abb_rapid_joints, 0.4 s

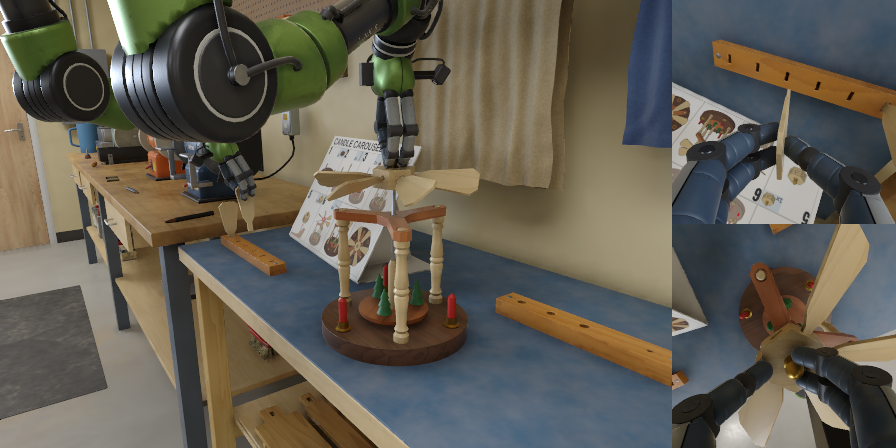R joints -5 3 114 31 -90 134, 502 -127 278, 1 0 -100, -53 -85 0, 17, tips 0 -18 145, 12 15 146, -12 17 146. L joints 20 11 84 -18 -70 -105, 578 379 156, 28 -28 -92, 11 96 -26, 0, tips 0 7 145, 12 -10 146, -12 -8 147. Torso joints 831. Base. Camera -72 -590 361, 68 69 -24, 71 -70 -3
T_ROB_R: MoveAbsJ [-5.0,3.4,113.5,30.7,-89.8,134.2], vmax, fine, tool0;
T_ROB_R: g_MoveTo 16.8;
T_ROB_R: Set_thumb [0.0,-18.1,145.3];
T_ROB_R: Set_index [11.5,15.0,145.8];
T_ROB_R: Set_middle [-11.5,16.6,146.0];
T_ROB_L: MoveAbsJ [19.7,10.8,83.5,-17.5,-70.1,-105.3], vmax, fine, tool0;
T_ROB_L: g_MoveTo 0.0;
T_ROB_L: Set_thumb [0.0,6.6,145.0];
T_ROB_L: Set_index [11.5,-9.6,146.3];
T_ROB_L: Set_middle [-11.5,-8.5,146.5];
Set_torso [830.9];
Set_base [0.0,0.0,0.0];

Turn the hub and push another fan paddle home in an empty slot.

T_ROB_R: MoveAbsJ [-3.6,5.9,110.3,37.9,-98.7,120.4], vmax, fine, tool0;
T_ROB_R: g_MoveTo 2.2;
T_ROB_R: Set_thumb [0.0,-2.5,138.7];
T_ROB_R: Set_index [11.5,4.8,142.5];
T_ROB_R: Set_middle [-11.5,4.5,141.5];
T_ROB_L: MoveAbsJ [17.7,10.7,86.2,-4.8,-85.7,-98.3], vmax, fine, tool0;
T_ROB_L: Set_thumb [0.0,-8.9,137.1];
T_ROB_L: Set_index [11.5,2.1,141.7];
T_ROB_L: Set_middle [-11.5,4.6,140.9];
Set_base [0.0,0.2,0.0];
